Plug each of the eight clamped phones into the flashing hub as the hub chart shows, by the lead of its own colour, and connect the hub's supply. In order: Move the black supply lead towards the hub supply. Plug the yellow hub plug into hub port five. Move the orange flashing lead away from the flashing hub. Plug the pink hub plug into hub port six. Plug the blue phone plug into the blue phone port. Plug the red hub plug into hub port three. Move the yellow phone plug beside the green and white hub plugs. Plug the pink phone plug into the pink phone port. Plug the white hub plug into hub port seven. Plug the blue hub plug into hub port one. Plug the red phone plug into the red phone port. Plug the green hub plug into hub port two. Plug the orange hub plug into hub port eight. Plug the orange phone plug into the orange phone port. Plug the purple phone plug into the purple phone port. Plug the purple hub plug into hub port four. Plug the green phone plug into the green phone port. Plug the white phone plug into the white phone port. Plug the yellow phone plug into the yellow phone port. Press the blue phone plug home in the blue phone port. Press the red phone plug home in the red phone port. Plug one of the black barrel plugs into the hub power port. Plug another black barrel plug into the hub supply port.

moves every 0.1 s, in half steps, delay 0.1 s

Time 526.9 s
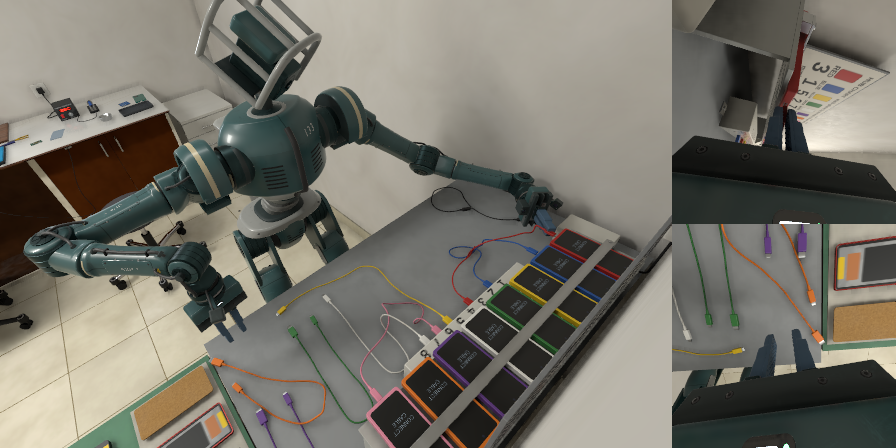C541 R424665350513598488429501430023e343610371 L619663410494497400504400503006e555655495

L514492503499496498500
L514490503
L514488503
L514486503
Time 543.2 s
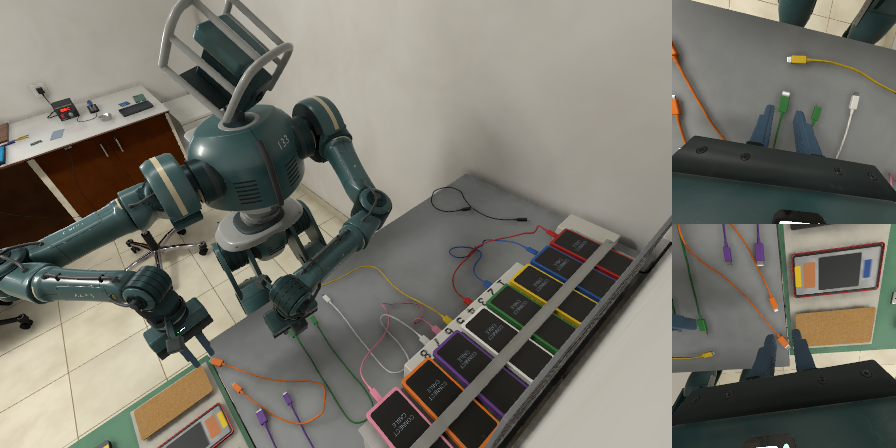C541 R409665337513598488429501429023e328610358 L450680364480594528582500557028e504632410

L494520511
L489538520
L492548516502502499500
L496544506
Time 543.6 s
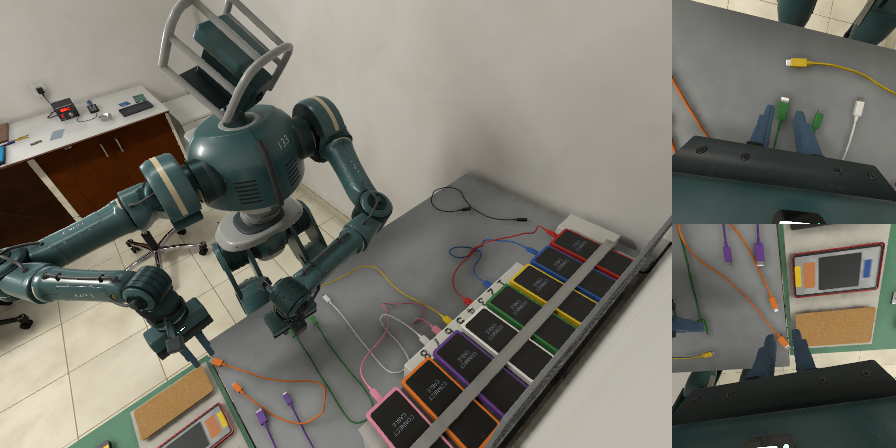C541 R409665337513598488429501429023e328610358 L448685367480594528582500557028e505635411

L497534503500500500500
L498522501
L500510500
L500508500500500500472
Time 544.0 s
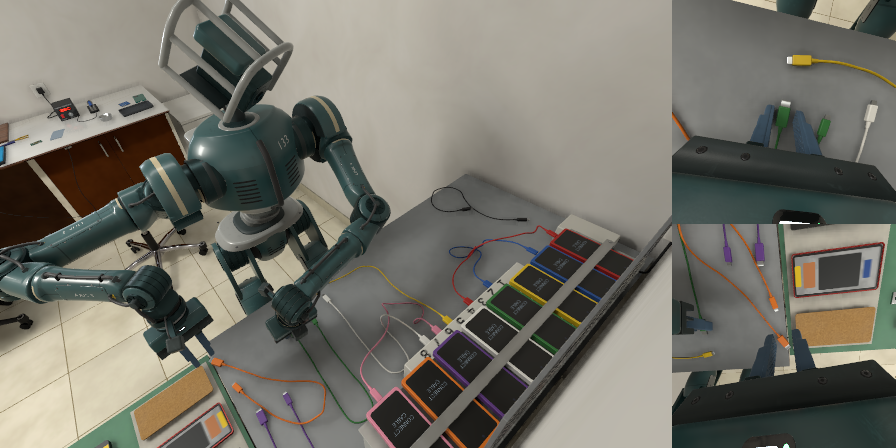C541 R409665337513598488429500429023e328610358 L448691367480594528582500557028e504638412

hold
hold
hold
hold
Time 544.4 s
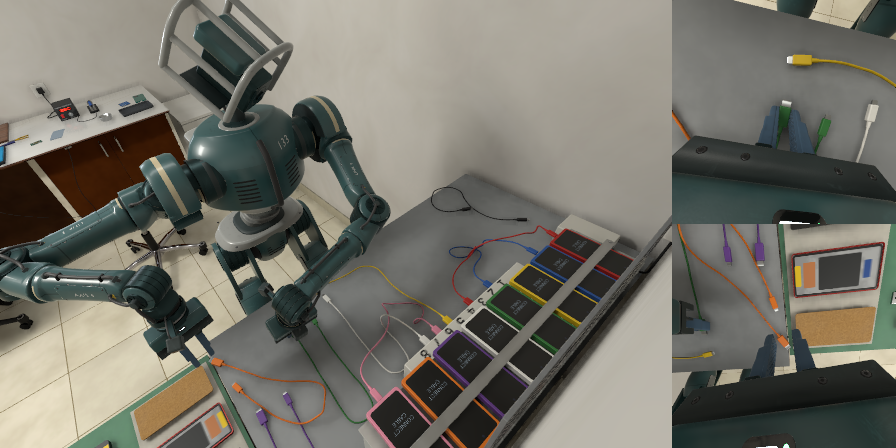C541 R409665337513598488429500429023e328610358 L448691367480594528582500557015e504638412

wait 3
L503484501500498500500
L507458501500492500500
L528436504500478500500
L551432509500462500500e566476522
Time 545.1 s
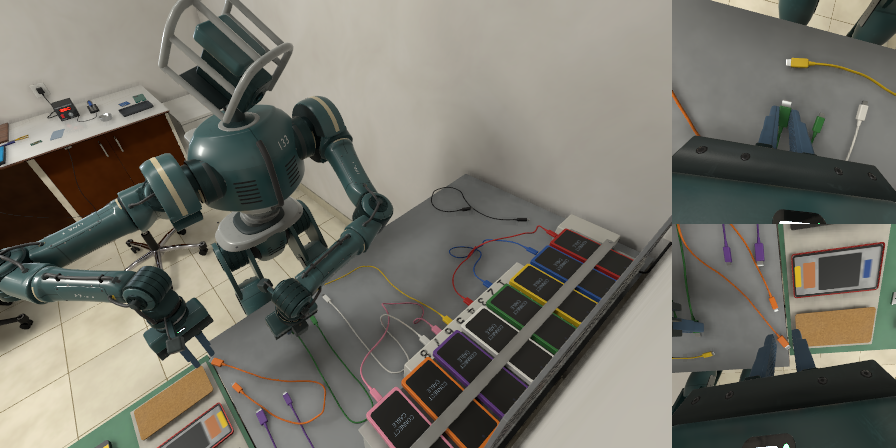C541 R409665337513598488429501429023e328610358 L449685367479594527580501560015e505637412

L570442512500450500500
L579454512502444499500
L580462514503440501500
L575466514500438500500
